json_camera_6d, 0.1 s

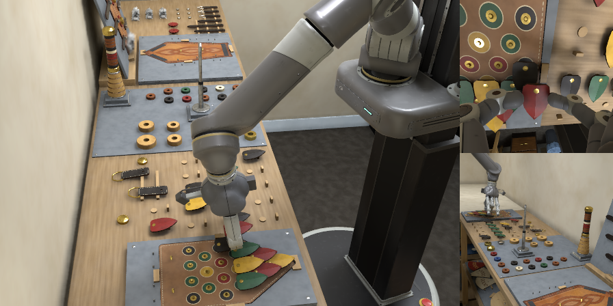R 6 170 1137, 12 71 69, -15 -67 72, 34, tips 0 -30 158, 30 116 164, 0 27 160, -30 116 164. Base. Camera 861, 2 -81 -59
{"arm": {"position": [0.006, 0.170, 1.137], "rotation": [-0.981, 0.192, -0.023, -0.149, -0.673, 0.724], "gripper": 0.034, "thumb": [0.000, -0.030, 0.158], "index": [0.030, 0.116, 0.164], "middle": [0.000, 0.027, 0.160], "ring": [-0.030, 0.116, 0.164]}, "base": [0.000, 0.000, 0.000]}

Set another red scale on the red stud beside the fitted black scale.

{"arm": {"position": [-0.003, 0.197, 1.103], "rotation": [-0.980, 0.195, -0.026, -0.154, -0.676, 0.721], "gripper": 0.030, "thumb": [0.000, -0.029, 0.157], "index": [0.030, 0.116, 0.163], "middle": [0.000, 0.024, 0.159], "ring": [-0.030, 0.116, 0.164]}, "base": [0.000, 0.000, 0.000]}
